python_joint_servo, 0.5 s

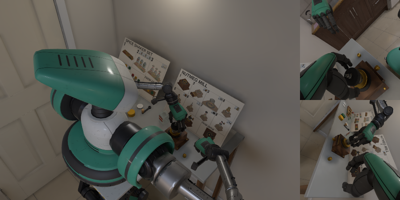R joints -15 88 -13 129 84 -26 -43, 355 -225 1035, 30 -2 -95, 32 94 8, 33, tips 15 23 124, 24 70 125, 6 71 125, -10 40 66, -22 39 59. L joints 53 29 -68 88 85 -67 -53, 421 -3 1000, 2 3 -100, 18 98 4, 60, tips 15 -9 124, 24 -84 125, 6 -84 125, -10 -41 62, -22 -40 57. Torso joints 437. Base. Camera -302 -527 2051, 51 51 -70, 70 -71 -1
right.servo_j([-0.263, 1.538, -0.228, 2.259, 1.461, -0.454, -0.756])
right.gripper.move(0.033)
right.move_thumb(0.015, 0.023, 0.124)
right.move_index(0.024, 0.070, 0.125)
right.move_middle(0.006, 0.071, 0.125)
right.move_ring(-0.010, 0.040, 0.066)
right.move_little(-0.022, 0.039, 0.059)
left.servo_j([0.927, 0.502, -1.187, 1.541, 1.479, -1.176, -0.929])
left.gripper.move(0.060)
left.move_thumb(0.015, -0.009, 0.124)
left.move_index(0.024, -0.084, 0.125)
left.move_middle(0.006, -0.084, 0.125)
left.move_ring(-0.010, -0.041, 0.062)
left.move_little(-0.022, -0.040, 0.057)
torso.move(0.437)
base.move(0.000, 0.000, 0.000)

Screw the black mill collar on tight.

right.servo_j([-0.264, 1.539, -0.229, 2.258, 1.464, -0.452, -0.758])
right.move_little(-0.021, 0.040, 0.059)
left.servo_j([0.748, 0.590, -1.160, 1.904, 0.633, -1.096, 0.444])
left.gripper.move(0.061)
left.move_ring(-0.010, -0.041, 0.065)
left.move_little(-0.021, -0.040, 0.059)
